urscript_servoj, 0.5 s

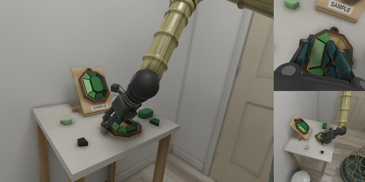R joints 120 8 38 126 44 58 137, 656 11 46, 64 -1 -77, -1 -100 0, 35. Torso joints 627. Base. Camera 196 348 325, 69 -68 -26, -68 -73 11
servoj([2.0981, 0.1431, 0.6645, 2.2042, 0.7759, 1.0079, 2.3927])
rq_move(175)
set_torso([0.627])
set_base([0.000, 0.000, 0.0000])

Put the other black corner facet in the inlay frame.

servoj([2.1318, 0.1412, 0.6852, 2.2113, 0.8200, 1.0015, 2.3705])
rq_move(158)
set_base([0.000, 0.000, 0.0002])
